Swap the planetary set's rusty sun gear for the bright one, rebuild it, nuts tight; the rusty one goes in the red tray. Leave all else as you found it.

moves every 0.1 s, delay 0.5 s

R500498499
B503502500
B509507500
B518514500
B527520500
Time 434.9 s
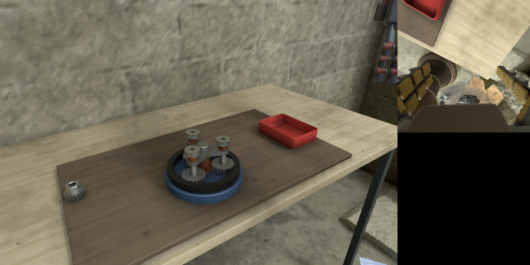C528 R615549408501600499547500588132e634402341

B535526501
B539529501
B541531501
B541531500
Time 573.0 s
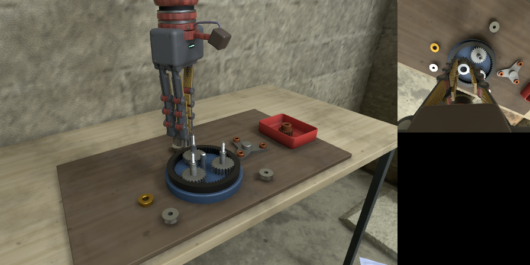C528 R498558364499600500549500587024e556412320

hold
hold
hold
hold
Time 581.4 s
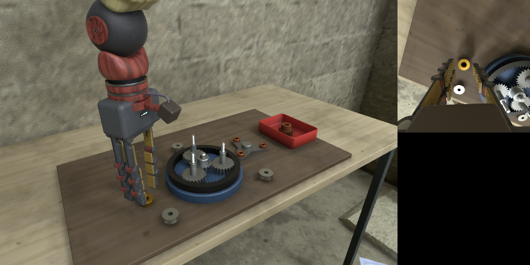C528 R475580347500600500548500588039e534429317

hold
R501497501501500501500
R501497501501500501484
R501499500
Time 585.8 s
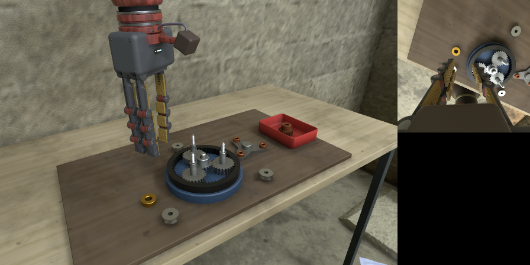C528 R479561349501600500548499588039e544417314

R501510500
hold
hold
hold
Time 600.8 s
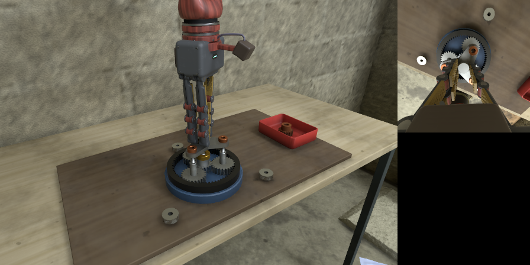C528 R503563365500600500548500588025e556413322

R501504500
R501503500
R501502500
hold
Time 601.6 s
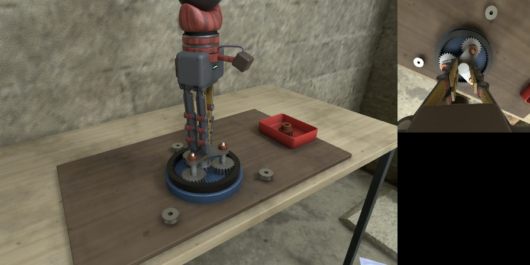C528 R503567365500600500548500588025e554416324

R501499500500500501500
hold
R502498498
hold
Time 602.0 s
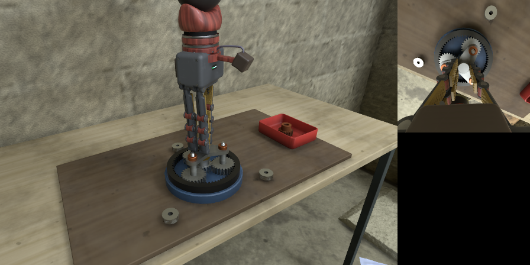C528 R503567365501600500548500588025e554416324

hold
hold
hold
R501491500
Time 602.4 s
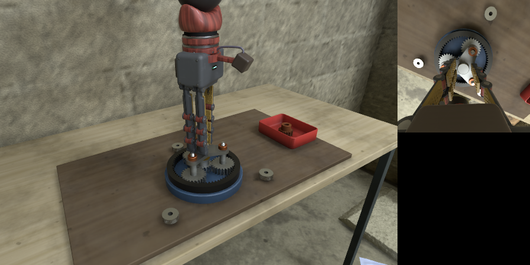C528 R503567365500600500548500588033e555416324

R502483500
R504477499500498500500
R510479498500496500509
R521484498500493500500
R535492498500490500500
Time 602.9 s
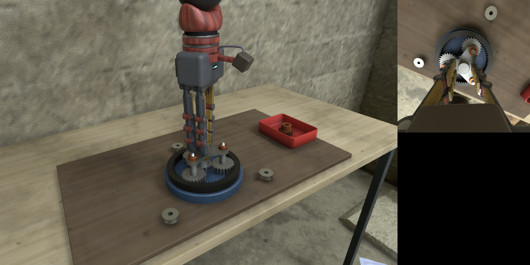C528 R503565365500600500548500588033e555415324

R547501497500488500500
R553508496500488499500
R552519496500489499500
R546528497500489499500
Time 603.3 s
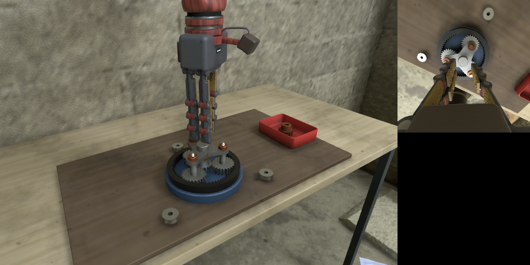C528 R507559365500600500543500590034e560410321

R535536497500488499500
R523537498501488499500
R512532498501488500500
R506522499501489500500
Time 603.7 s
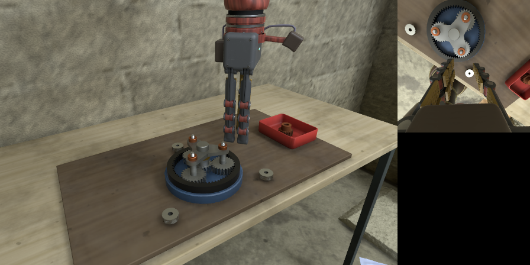C528 R529564363499600500527500596042e569407321

R502510499
R501502499
hold
R501498499500500500500
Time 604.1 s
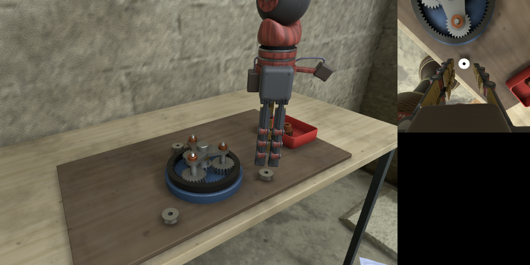C528 R537577363500600500512500599042e568414327

hold
hold
R500503500
R500508500
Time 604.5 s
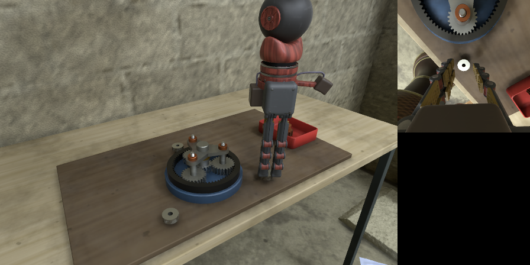C528 R537580363500600500506500600042e567416329

R500511499
R500510500500500500481
R501506499
R502502499
hold
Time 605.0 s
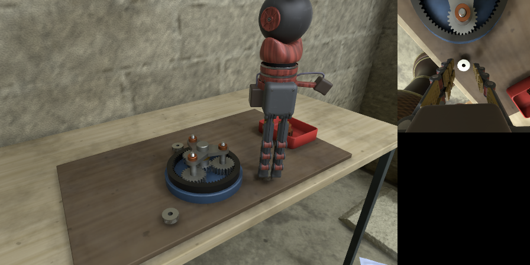C528 R537582363500600500506500600042e566417330

hold
hold
hold
hold
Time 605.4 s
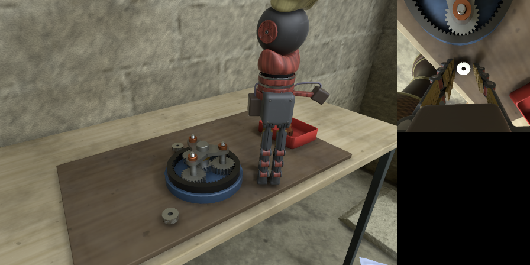C528 R537585363500600500506500600037e564419331

hold
R500492499500493500500
R500484499500484500500
R498474499501469500500
R497469499501456500500
R492466501500449500500
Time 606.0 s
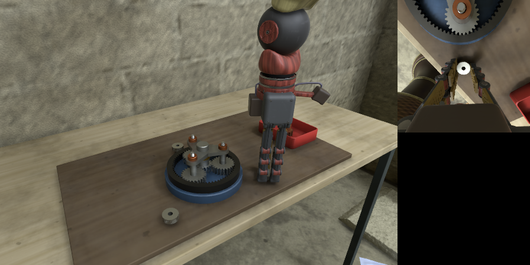C528 R537585363500600500506500600027e564419331

R488467501500447500500
R483471501500447500500
R479473501500447500500
R476478502500447499500
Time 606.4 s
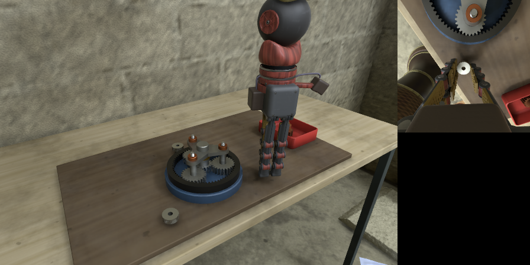C528 R537578363500600501477499597027e568413327

R473481503500447500500
R470487503500447500500
R470492503500448501500
R476499502500453500500
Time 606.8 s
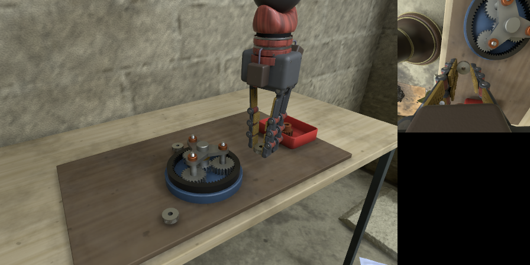C528 R530565363500600500413500549027e569408322

R483503501501460501500
R492502500501476501500
R498500500500490501500
hold
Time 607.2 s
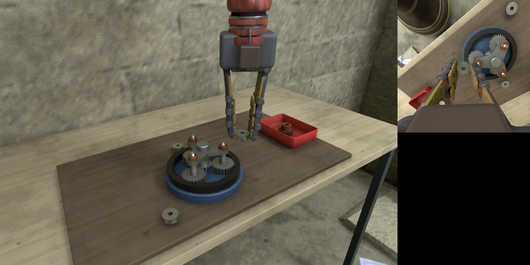C528 R518560365501600500402500478027e565408321

hold
hold
R501499499
R501501499
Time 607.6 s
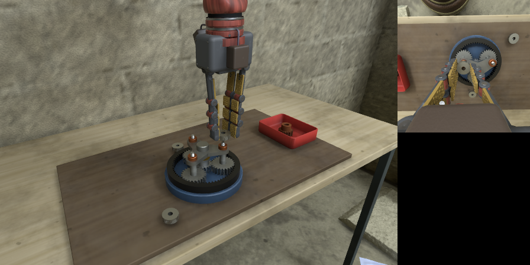C528 R513561365500600500417500444027e562409321

R501502499
R501503500
R500503500
R501503500
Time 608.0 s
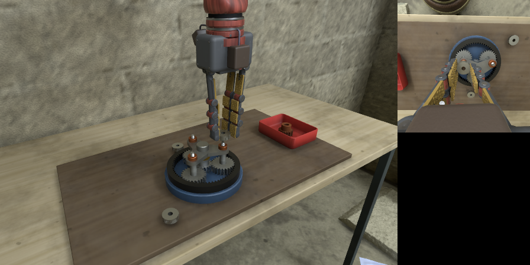C528 R513561365500600500417500444027e562410322

R501501500
R501498500
hold
hold
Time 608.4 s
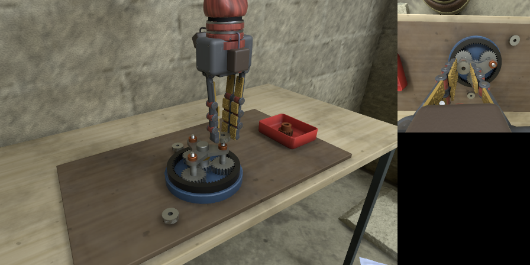C528 R513563365500600500417500444028e562411322

hold
hold
hold
R501498500500523500500
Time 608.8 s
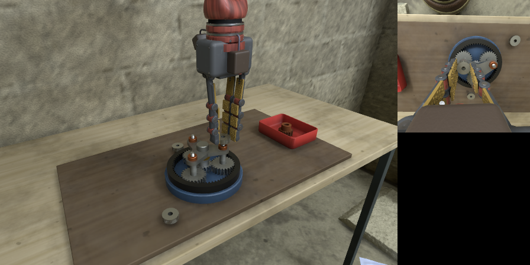C528 R513563365500600500417500444027e562411322

R501498500500546500500
R500498500500559500500
R500498500500560500500
R500498500500560500500
R500498500500560501500
R500498500500560501500
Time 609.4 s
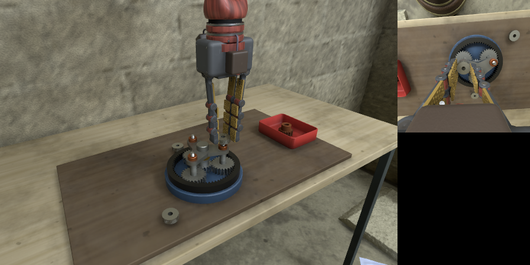C528 R514563365500600500405500470027e562411322

R500498500499560501500
R500498500499560501500
R499498500500560501500
R499498500500560500500
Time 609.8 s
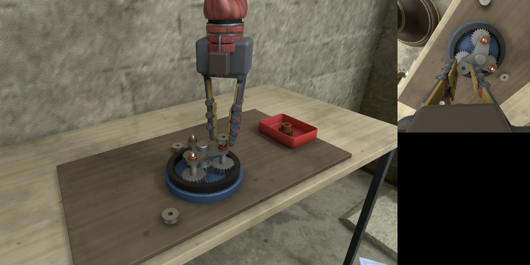C528 R514563365500600501419500558027e561411322

R499498500500560501500
R499498501500560501500
R499498501500560501500
R499498501500560501500
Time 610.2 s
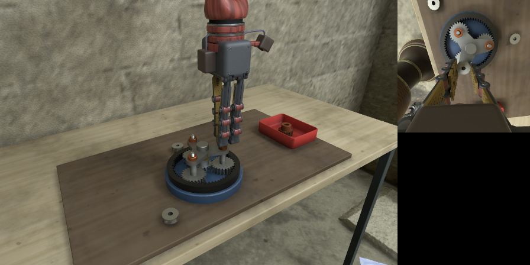C528 R514563365500600501488499599027e561411322

R499498501500560501500
R499498501500560501500
R499498501500560501500
R499498501500560501500
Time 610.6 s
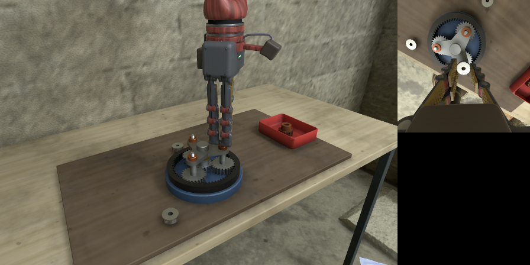C528 R514563365501600500557499582027e561411322

R500498501501560501500
R500498501501561501500
R500498501501561501500
R500498501500560501500
